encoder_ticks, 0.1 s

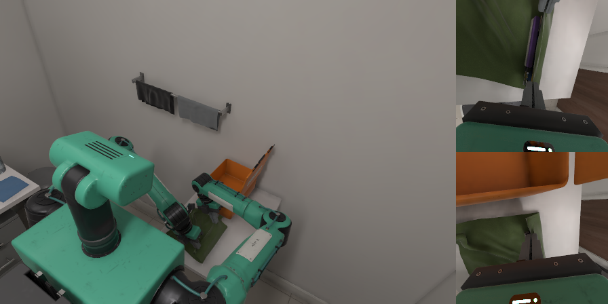R joints 77 10 -97 86 73 -101 77, 560 -24 64, 1 -37 -93, 1 -93 37, 2. L joints 80 24 -109 125 -130 60 -66, 409 -28 62, 20 -36 -91, 0 -93 37, 2. Torso joints 654. Base. Camera -138 -368 1063, 72 33 -61, 49 -87 10
2928,2162,949,3028,2875,893,2925,2,2963,2324,808,3470,569,2734,1299,2,654,0,0,2048

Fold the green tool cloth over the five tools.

2932,2131,923,2996,2876,877,2929,3,2940,2354,806,3475,532,2693,1295,2,654,0,0,2048
